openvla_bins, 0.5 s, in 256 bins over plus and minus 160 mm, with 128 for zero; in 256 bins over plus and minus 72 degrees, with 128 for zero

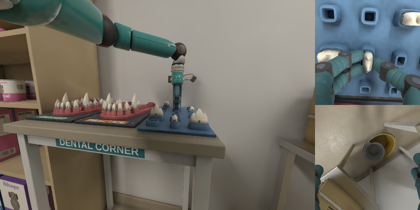R 293 -120 76, 0 99 14, -70 -10 71, 126, tips 0 -75 146, 12 74 147, -12 74 147. L 92 -3 498, 0 99 15, -20 14 -97, 11, tips 0 15 145, 12 -12 147, -12 -13 147. Base. Head 46 8. Camera 89, 0 -99 -14

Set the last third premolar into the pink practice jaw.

128 128 128 128 128 128 255 128 128 128 128 128 128 128 128 128 127 104 125 128 127 128 0 128 128 128 128 128 128 128 128 128 128 128 128 128 128
